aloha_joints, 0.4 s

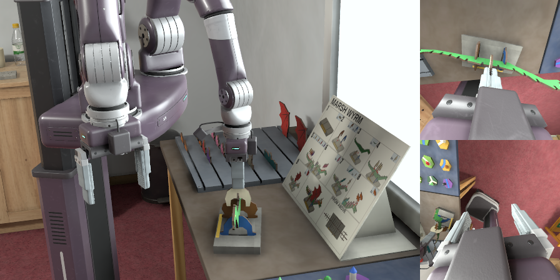R joints 67 8 14 130 0 27 -23, 166 -440 288, 0 0 -100, -71 -71 0, 94. L joints -43 18 62 81 0 19 50, 305 -41 124, 0 0 -100, 13 -99 0, 4. Torso joints 768. Base. Camera 553 -1306 719, -23 91 -35, 97 23 -4
[-0.751, 0.310, 1.078, 1.412, 0.000, 0.336, 0.879, 0.05, 1.174, 0.143, 0.248, 2.272, 0.004, 0.476, -0.396, 1.00, 0.768, 0.000, 0.000, 0.000]

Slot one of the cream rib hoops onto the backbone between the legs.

[-0.749, 0.362, 1.084, 1.378, 0.003, 0.314, 0.875, 0.00, 1.174, 0.143, 0.248, 2.272, 0.004, 0.476, -0.395, 1.00, 0.768, 0.000, 0.000, 0.000]
